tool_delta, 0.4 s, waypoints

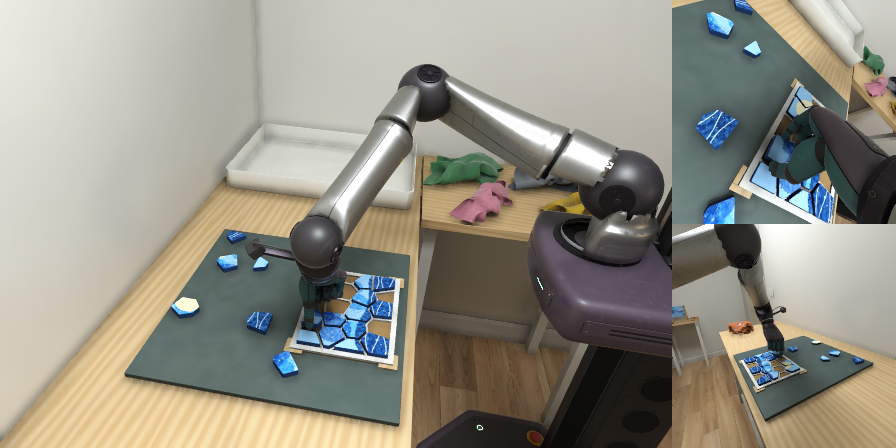R -11 617 666, -1 99 -14, 13 14 98, 24, tips 15 19 125, 15 73 125, 7 44 68, -10 42 60, -21 40 54. Base. Camera 659, 3 53 85, 100 -5 0

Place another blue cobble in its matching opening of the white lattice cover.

R500501504500500500486t500506499i500496499m500500501r500500500l500500501 B499500500
